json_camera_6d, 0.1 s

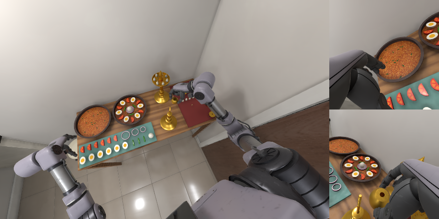R 65 -62 679, -19 62 76, -74 -60 31, 22, tips 14 21 124, 23 71 126, 5 45 63, -12 43 56, -28 41 50. L -538 216 652, 7 46 89, 47 77 -43, 96, tips 15 12 123, 26 -105 124, 5 -106 125, -16 -106 122, -40 -102 103. Base. Camera 1744, 0 -43 -90
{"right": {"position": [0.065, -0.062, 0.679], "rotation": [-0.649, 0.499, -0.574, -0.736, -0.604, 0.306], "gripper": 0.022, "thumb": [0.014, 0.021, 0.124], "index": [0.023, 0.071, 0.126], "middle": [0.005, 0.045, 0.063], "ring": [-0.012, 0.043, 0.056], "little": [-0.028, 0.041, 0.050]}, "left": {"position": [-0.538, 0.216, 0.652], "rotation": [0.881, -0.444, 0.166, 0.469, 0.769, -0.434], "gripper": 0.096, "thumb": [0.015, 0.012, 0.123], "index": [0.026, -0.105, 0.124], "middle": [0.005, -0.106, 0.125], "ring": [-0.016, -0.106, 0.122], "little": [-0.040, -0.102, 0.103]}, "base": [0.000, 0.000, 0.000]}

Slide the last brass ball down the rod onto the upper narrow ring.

{"right": {"position": [0.054, -0.051, 0.673], "rotation": [-0.649, 0.499, -0.575, -0.736, -0.604, 0.306], "gripper": 0.007, "thumb": [0.019, 0.051, 0.114], "index": [0.020, 0.040, 0.113], "middle": [0.005, 0.045, 0.063], "ring": [-0.012, 0.043, 0.056], "little": [-0.028, 0.041, 0.050]}, "left": {"position": [-0.538, 0.215, 0.651], "rotation": [0.881, -0.444, 0.166, 0.469, 0.769, -0.434], "gripper": 0.096, "thumb": [0.015, 0.012, 0.123], "index": [0.026, -0.105, 0.124], "middle": [0.005, -0.106, 0.125], "ring": [-0.016, -0.106, 0.122], "little": [-0.040, -0.102, 0.103]}, "base": [0.000, 0.000, 0.000]}
